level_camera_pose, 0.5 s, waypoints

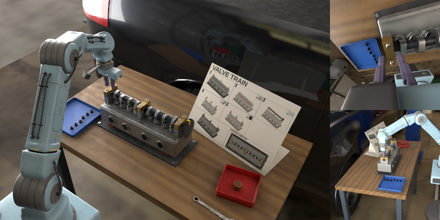R -250 836 1180, 2 100 0, 82 -1 -58, 25. Base. Camera 1030, 0 64 77, 100 0 0
R437709545502600500582499442025 B500500500

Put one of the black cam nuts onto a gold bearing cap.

R416711536501600500582500442025
